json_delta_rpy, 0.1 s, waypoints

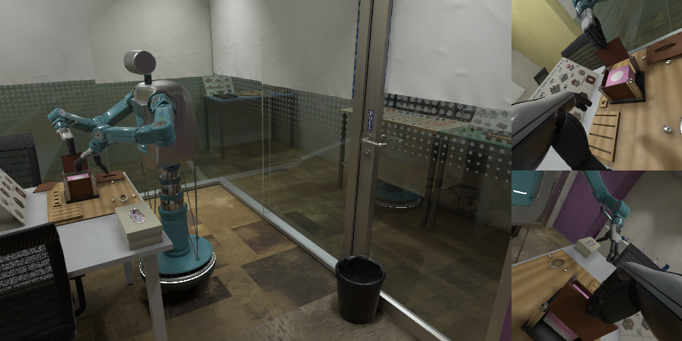R 477 -53 976, -8 13 -99, -6 99 14, 0, tips 15 38 124, 19 52 126, 5 52 125. L 419 251 951, 0 0 -100, -70 71 0, 96, tips 15 29 113, 22 -122 114, 4 -123 115. Base. Camera 530 2005 1517, -45 -82 -34, -87 49 -2

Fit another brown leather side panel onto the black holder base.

{"right": {"position": {"x": 0.0, "y": 0.0, "z": -5.8}, "thumb": {"thumb_x": 4.5, "thumb_y": 19.3, "thumb_z": -7.3}, "index": {"index_x": 0.5, "index_y": -14.7, "index_z": -5.8}, "middle": {"middle_x": 0.2, "middle_y": -5.0, "middle_z": -2.4}}, "left": {"position": {"x": 0.1, "y": -0.5, "z": -0.1}, "thumb": {"thumb_x": -0.9, "thumb_y": -1.0, "thumb_z": 1.0}, "index": {"index_x": -0.1, "index_y": -0.6, "index_z": 0.1}, "middle": {"middle_x": 0.1, "middle_y": 0.0, "middle_z": -0.1}}, "base": {"forward": -0.4, "left": 0.3, "turn_left": 0.0}}
